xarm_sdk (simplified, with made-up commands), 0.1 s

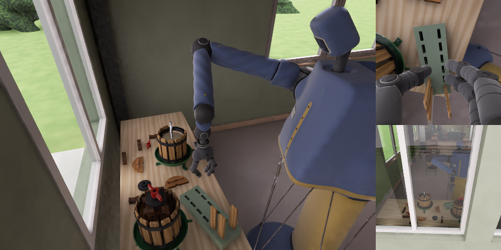R 561 72 280, -1 -1 -100, -82 -58 2, 25, tips 0 -25 176, 15 23 178, -15 23 178. Base. Camera 471 882 1095, 17 -83 -54, -98 -18 -4
arm.set_servo_cartesian([561.2, 71.7, 280.5, 178.9, -0.1, -54.9])
arm.set_gripper_position(140)
arm.move_thumb(0.0, -24.5, 176.2)
arm.move_index(15.2, 22.6, 178.1)
arm.move_middle(-15.2, 23.4, 178.4)
base.move(0.0, 0.0, 0.0)

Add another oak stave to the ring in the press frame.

arm.set_servo_cartesian([538.6, 122.9, 274.4, 179.4, 0.2, -51.9])
arm.set_gripper_position(138)
arm.move_thumb(0.0, -24.6, 176.2)
arm.move_index(15.2, 22.7, 178.0)
arm.move_middle(-15.2, 23.3, 178.5)
base.move(0.0, 0.1, 0.0)
